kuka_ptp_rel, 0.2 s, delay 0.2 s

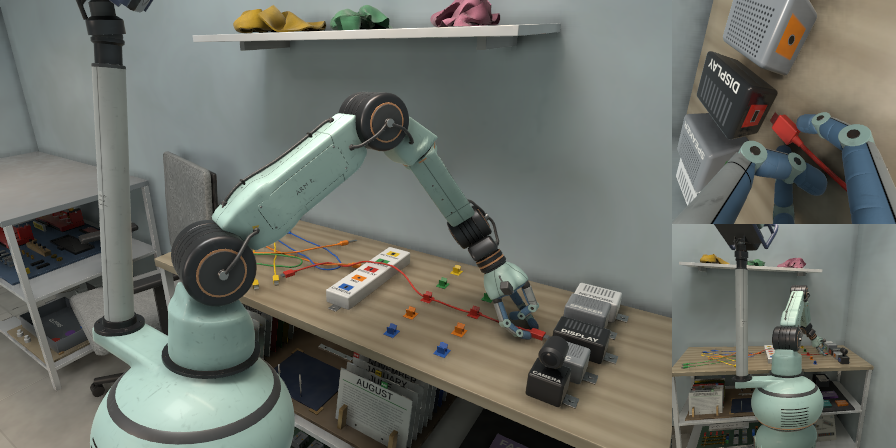R joints 25 44 91 -63 38 -59, 459 -404 21, -3 -65 -76, 4 76 -65, 35, tips 0 28 103, 21 11 147, -21 12 146. Torso joints 228. Base. Camera -478 -604 622, 73 57 -37, 60 -80 -3

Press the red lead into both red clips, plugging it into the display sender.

GRIP(11.9)
SET_index({index_x -7.4, index_y -3.8, index_z -2.4})
